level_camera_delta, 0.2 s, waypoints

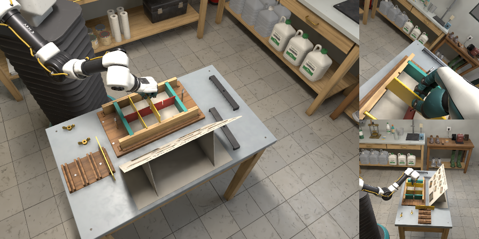R -102 845 687, 1 100 6, 82 -4 57, 0, tips 15 39 124, 23 54 125, 6 52 126, -10 43 56, -22 42 51. Base. Camera 970, 3 83 56, 100 -4 0

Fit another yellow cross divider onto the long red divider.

R502503498499500500500t499513495i500495497m500491496r500500500l500500500 B500500500
